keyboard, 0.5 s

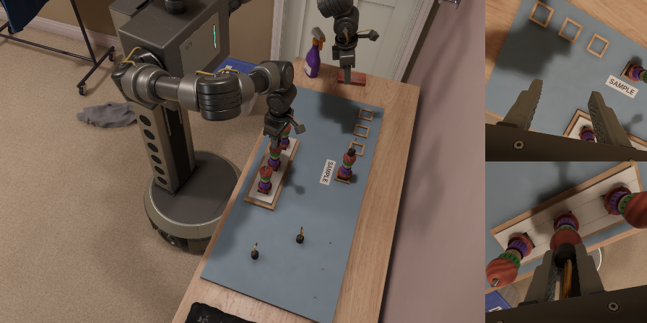R 113 1052 854, 0 100 0, -55 0 -83, 23. L 351 938 1052, 21 98 -2, -11 0 -99, 55. Camera 1236, 0 81 59, 100 0 0

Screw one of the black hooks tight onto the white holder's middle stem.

R> e60 x10
